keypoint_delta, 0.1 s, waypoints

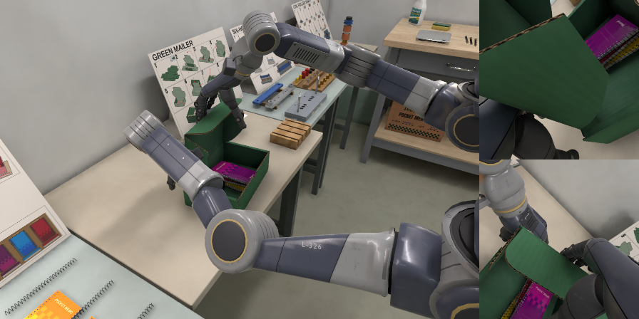R -46 384 690, 10 99 -4, -91 10 40, 96, tips 15 -12 123, 21 107 124, 4 106 125, -12 107 121, -27 101 104. L -159 535 660, -13 99 6, -35 1 -94, 60, tips 15 -9 125, 21 -84 125, 4 -84 125, -13 -85 122, -27 -87 109. Base. Camera 1402, 0 59 81, 100 0 0

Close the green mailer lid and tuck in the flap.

R514506494497500498499498504t500500499i500499500m500500500r500500500l499503498 L500500500502500505498500497t500500500i500500500m500499500r500500500l500499500 B500500500
